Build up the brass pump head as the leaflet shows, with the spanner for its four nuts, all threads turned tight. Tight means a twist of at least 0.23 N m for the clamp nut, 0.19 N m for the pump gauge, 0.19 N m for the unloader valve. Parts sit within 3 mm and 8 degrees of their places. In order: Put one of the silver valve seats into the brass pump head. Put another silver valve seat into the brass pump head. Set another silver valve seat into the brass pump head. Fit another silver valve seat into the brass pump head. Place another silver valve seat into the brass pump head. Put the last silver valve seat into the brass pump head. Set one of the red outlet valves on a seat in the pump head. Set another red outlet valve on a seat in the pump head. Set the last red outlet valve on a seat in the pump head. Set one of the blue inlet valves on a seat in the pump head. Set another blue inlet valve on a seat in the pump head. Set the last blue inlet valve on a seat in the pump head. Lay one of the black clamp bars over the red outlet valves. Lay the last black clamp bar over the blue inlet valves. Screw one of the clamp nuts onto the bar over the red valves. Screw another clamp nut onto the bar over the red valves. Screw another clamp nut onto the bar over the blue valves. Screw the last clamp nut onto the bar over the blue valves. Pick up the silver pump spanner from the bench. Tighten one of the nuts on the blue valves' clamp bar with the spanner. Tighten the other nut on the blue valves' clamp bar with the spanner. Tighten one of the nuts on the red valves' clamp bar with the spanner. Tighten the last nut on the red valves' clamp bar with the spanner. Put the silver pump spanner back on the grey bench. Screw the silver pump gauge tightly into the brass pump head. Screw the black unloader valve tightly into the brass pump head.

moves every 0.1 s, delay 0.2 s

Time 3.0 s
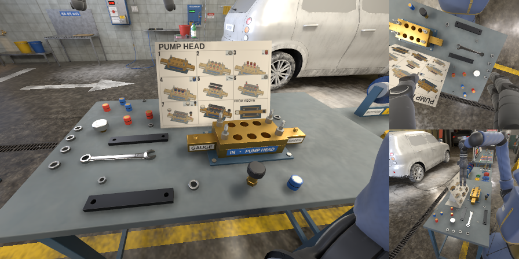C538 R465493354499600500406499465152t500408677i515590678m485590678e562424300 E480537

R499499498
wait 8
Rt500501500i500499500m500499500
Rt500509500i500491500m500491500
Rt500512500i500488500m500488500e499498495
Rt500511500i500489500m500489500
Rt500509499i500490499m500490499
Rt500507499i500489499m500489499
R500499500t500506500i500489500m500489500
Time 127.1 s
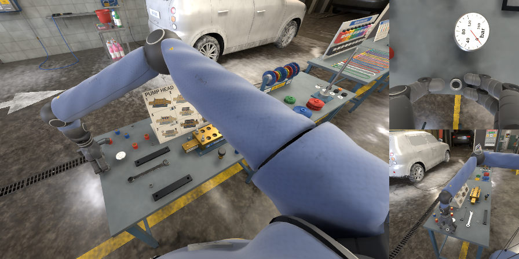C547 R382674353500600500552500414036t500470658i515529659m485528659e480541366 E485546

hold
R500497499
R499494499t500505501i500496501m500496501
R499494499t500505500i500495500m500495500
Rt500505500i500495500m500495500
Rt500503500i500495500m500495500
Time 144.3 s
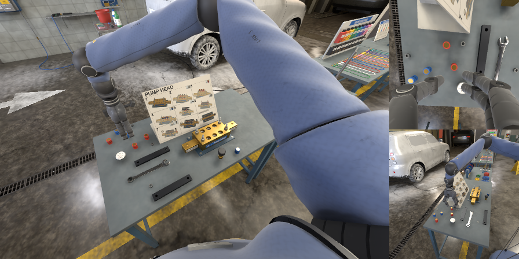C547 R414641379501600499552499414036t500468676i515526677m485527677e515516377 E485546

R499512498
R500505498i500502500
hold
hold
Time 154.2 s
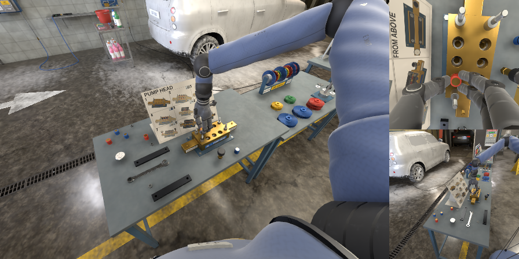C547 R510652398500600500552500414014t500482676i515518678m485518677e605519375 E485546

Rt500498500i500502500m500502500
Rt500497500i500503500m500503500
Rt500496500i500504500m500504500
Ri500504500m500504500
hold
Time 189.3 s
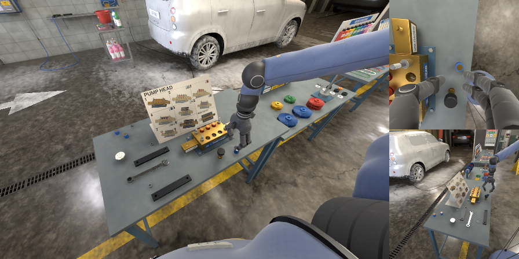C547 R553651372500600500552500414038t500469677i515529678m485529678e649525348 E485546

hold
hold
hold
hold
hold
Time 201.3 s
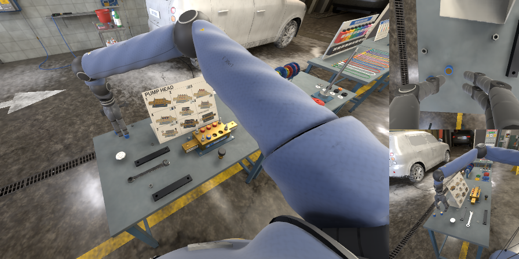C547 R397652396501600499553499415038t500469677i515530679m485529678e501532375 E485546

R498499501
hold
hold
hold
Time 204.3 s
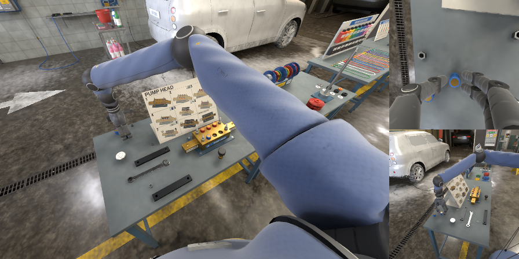C547 R398665400500600500552500414029t500474677i515525679m485525678e498541376 E485546

Ri500494500m500495500
Rt500506500i500494500m500495500
Rt500501500i500494500m500500499
Rt500502499i500498499m500499499
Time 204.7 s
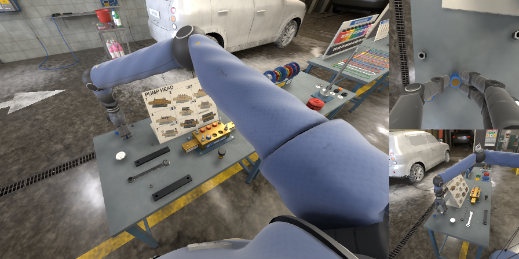C547 R398665400500600500552500414018t500480677i515519679m485521678e498541376 E485546

Rt500506497i500495498m500495498
Rt500511496i500493497m500492498
Rt500511496i500492497m500491498
Rm500492498
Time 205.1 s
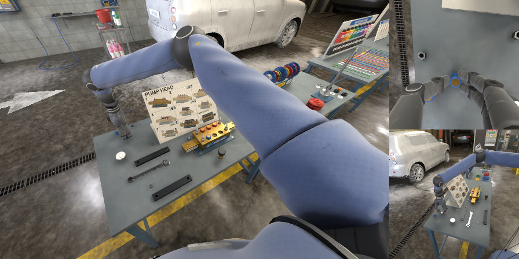C547 R398665400500600500552500414016t500481677i515517679m485521678e498541376 E485546

hold
hold
R499494499
R499489499
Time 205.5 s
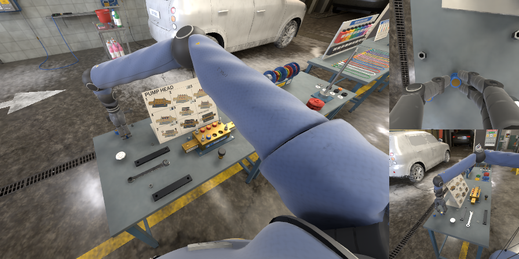C547 R398665400500600500552500414015t500481676i515517678m485520678e498541376 E485546

R500486498
R501486498
R500485499
R500483499
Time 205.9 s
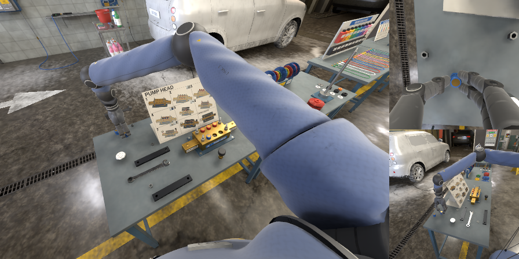C547 R398661400500600500552501414015t500481676i515517678m485520678e499539376 E485546

R502477497
R506471494500499500500
R515469488500498500500
R524472483500498499500e522470503
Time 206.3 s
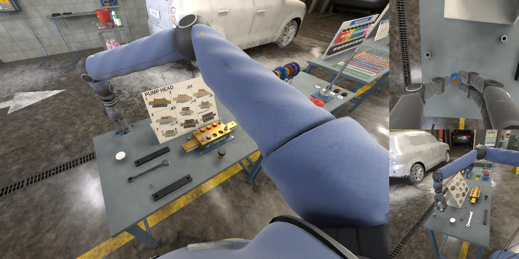C547 R399653399500600501552501415015t500481676i515517678m485520678e500535376 E485546

R534478476499497499500e529464503
R542484473499496499500t500511496i500491496m500491497e537472506
R549490475499496500500t500513495i500490496m500490497e546484510
R552491481499496500500i500489496m500489497
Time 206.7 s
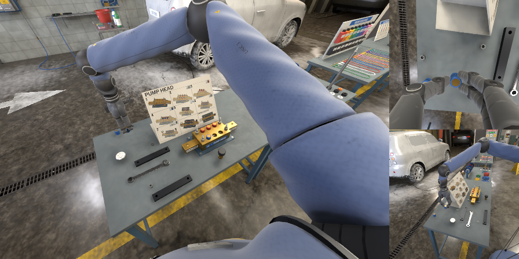C547 R410643392500600501555501417015t500481676i515517678m485520678e510522377 E485546

R554491488499496500500m500489496
R555492492499495499500
R555492495499495499500
R555492497499496499500e551491502
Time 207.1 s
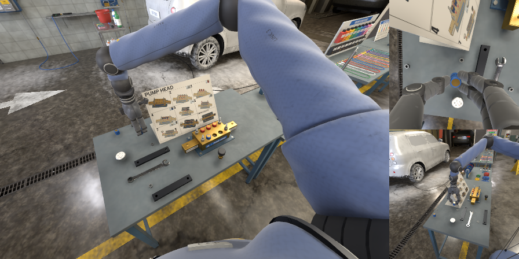C547 R431640385499600501560501420014t500482676i515516678m485520678e531515381 E485546

R556492500499496499500
R556492501499496499500
R555492503499496499500
R555493503500496499500e552493494
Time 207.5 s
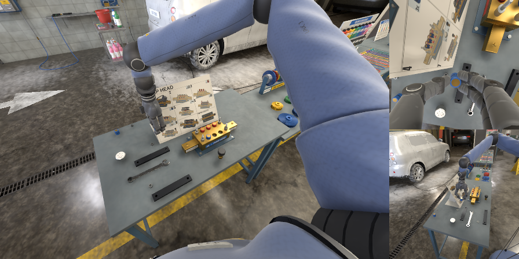C547 R455637385499600501565501424014t500482676i515516678m485519678e553511382 E485546

R555493504500496499500e552493492
R554493504500496499500e553497491
R555495504499496499500e553500489
R555496504500496499500e553501487
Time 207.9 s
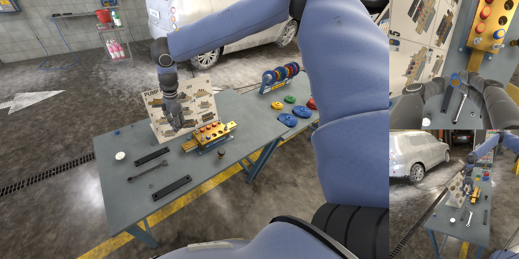C547 R478634387499600501569501428014t500482676i515516678m485519678e575508380 E485546

R555497504500496499500e553501485
R554500503500496499500e551503484
R551503503500496499500e548507484
R548506503500496499500e544509484
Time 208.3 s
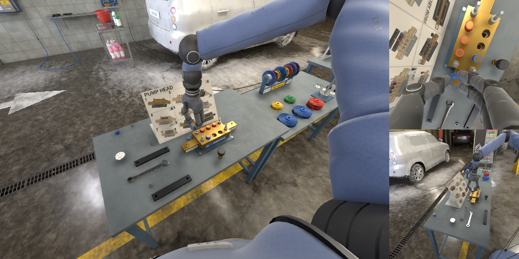C547 R501634389500600500574501432014t500482676i515516678m485519678e598508374 E485546

R543511503500497500500e540517486
R539516503500497499500e536522489
R529521501500498499500
R519524501
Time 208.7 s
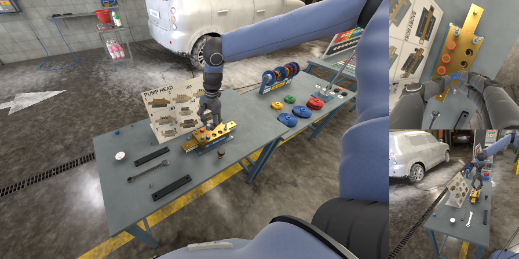C547 R520638391499600500577501436014t500482676i515516678m485519678e616511367 E485546

R508521500
R502515499
R499507498
hold
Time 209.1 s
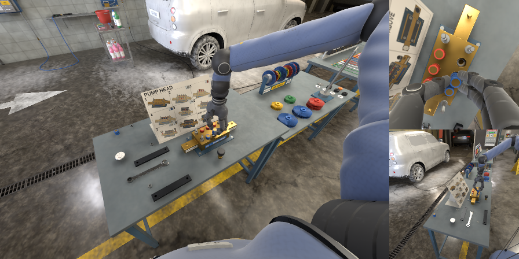C547 R527647391500600500578500437014t500482676i515516678m485519678e623519366 E485546

hold
hold
hold
hold
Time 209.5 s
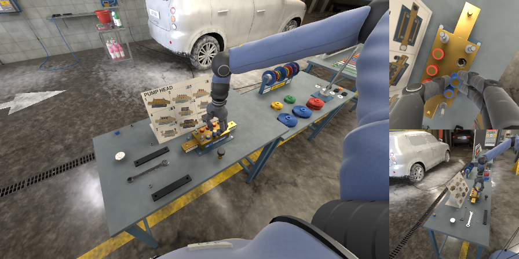C547 R527649391500600500578500437014t500482676i515516678m485519678e623520366 E485546

R499498499500499500500
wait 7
R498500498
R498501497
R498502497
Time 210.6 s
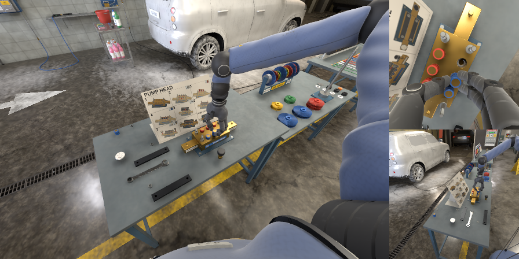C547 R527648391500600500578500438014t500482676i515516678m485519678e623520366 E485546

R499501498
R499501499
R499501499
hold
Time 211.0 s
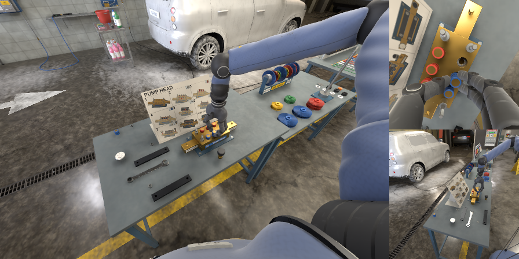C547 R527650391500600500578500438014t500482676i515516678m485519678e623521367 E485546

hold
hold
hold
hold
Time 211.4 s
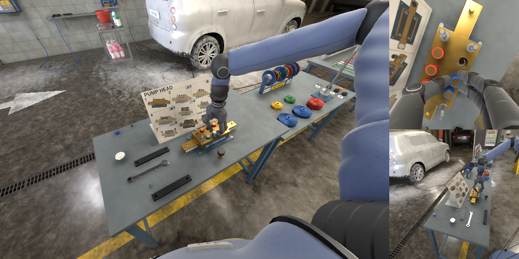C547 R527650391500600500578500438014t500482676i515516678m485519678e623521367 E485546

R500500499
R500503499
R500504499
R499504499
R499502499
Rt500510496i500493497m500492497
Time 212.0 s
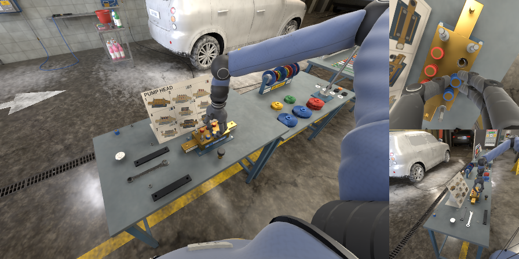C547 R527652391500600500578500438014t500482676i515516678m485519678e623522367 E485546

Rt500503499i500497499m500497499
Rt500499500i500501500m500501500
Rt500498500i500502500m500502500
Rt500497500i500503500m500503500
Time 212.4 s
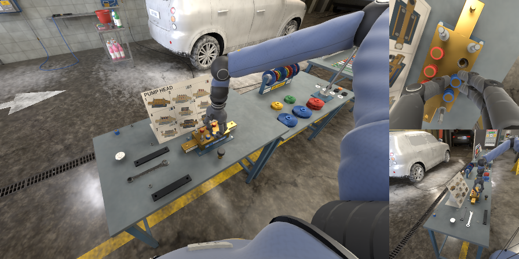C547 R527653391500600500578500438015t500481676i515517678m485520678e623523367 E485546

Rt500496500i500504500m500504500
Rt500494500i500506500m500505500
Rt500494500m500503500
Ri500503500m500499500
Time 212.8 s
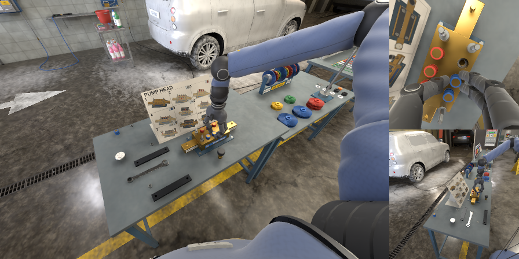C547 R527653391500600500578500438020t500478676i515520678m485523678e623523367 E485546

Rt500497500m500498500
Rt500500501
Rt500502500i500499500
Rt500506499i500496499m500497499
Rt500502500i500501500m500501500
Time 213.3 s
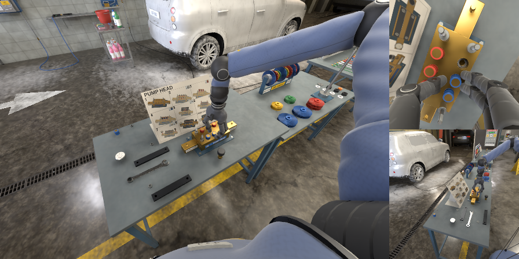C547 R527652391500600500578500438029t500473677i515524678m485524678e623523367 E485546

Ri500501500m500501500
hold
Rt500498500
R499498499
R499492499t500498500e502495498
R499483499e502491496
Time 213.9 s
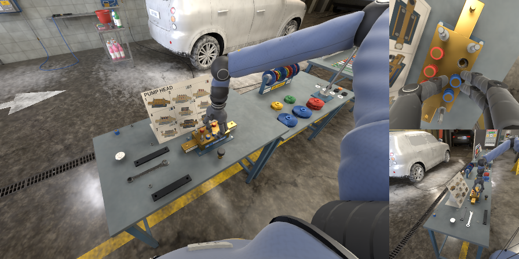C547 R527653391500600500578500438026t500475677i515523678m485524678e623523367 E485546

R494475498500501500500e501486496
R486471497t500501500
R472472497500502500500
R459477496t500496500i500505500m500505500
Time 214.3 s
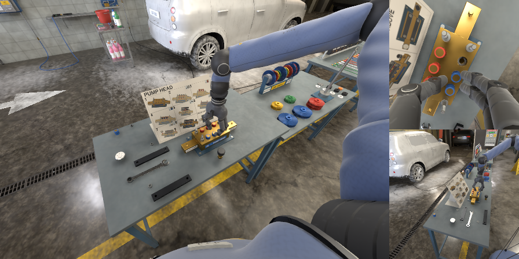C547 R526645391500600500578500437027t500474677i515523678m485524678e623519366 E485546

R449484495500503500500t500494500i500506500
R445490494500504500500t500495500m500505500e452491518
R443495494500504500500
R442497493500503500500
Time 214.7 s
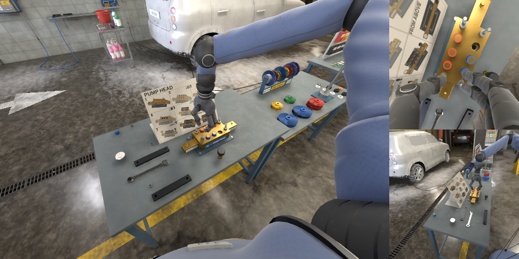C547 R509637390500600500575500434035t500470677i515528678m485528678e610513371 E485546

R442500493500504500500
R443502494500504500500e447505515
R442504494500504501500e447505512
R442505494500503501500
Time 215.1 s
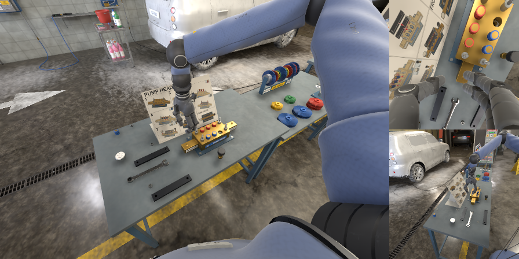C547 R485637387501600500572499430038t500469677i515529678m485530678e588512378 E485546

R443506494501503501500
R443506495501504501500
R443506497501504501500e446510504
R443507499500504500500e445511502
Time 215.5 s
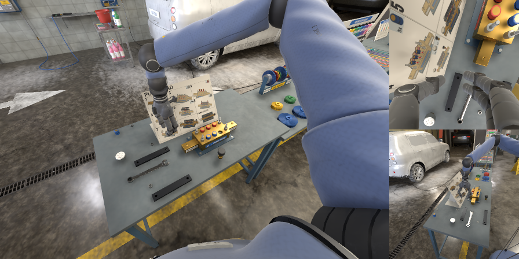C547 R461640385500600500568500427038t500469677i515529678m485530678e565514383 E485546

R442507501500504500500e444510499
R442508504501504501500
R443507506501503501500
R444507509501503501500
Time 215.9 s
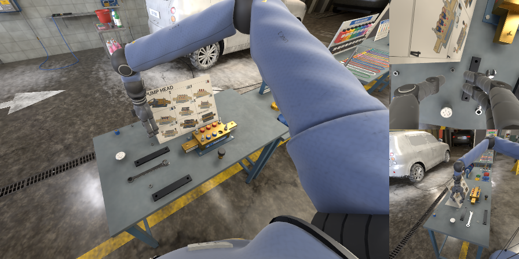C547 R438643386501600499563499423038t500469677i515529678m485530678e541518383 E485546

R445507512501504501500
R445508514501504501500
R445507516501504500500
R446507518501504500500e442515481
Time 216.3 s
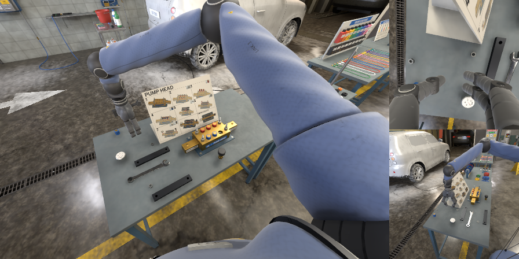C547 R415647390500600499559499419038t500469677i515529678m485530678e519523380 E485546

R447507519501504501500
R449506521502503501500
R456506520502503501500
R464505517
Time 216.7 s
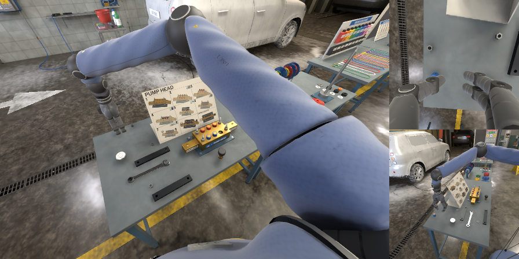C547 R393650398501600499555499416038t500469677i515529678m485530678e496529373 E485546

R476502513501502501500
R485500509
R493500505
hold
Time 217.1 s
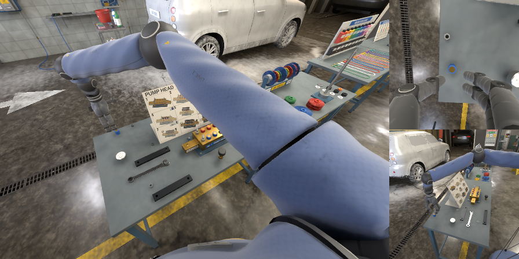C547 R379652404500600499552499415038t500469677i515529678m485530678e478536364 E485546

hold
R502498499501500500500
hold
hold
